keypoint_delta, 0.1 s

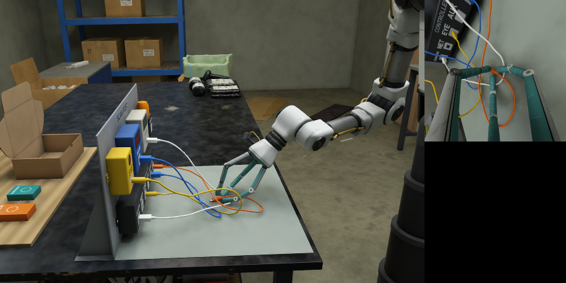R 23 529 936, -69 70 -17, 68 71 18, 17, tips 0 -17 200, 10 4 199, -16 1 200. Camera 541, -1 36 93, 100 2 0

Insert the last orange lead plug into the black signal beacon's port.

R500504500513513502492490497t500500500i485495494m518499495
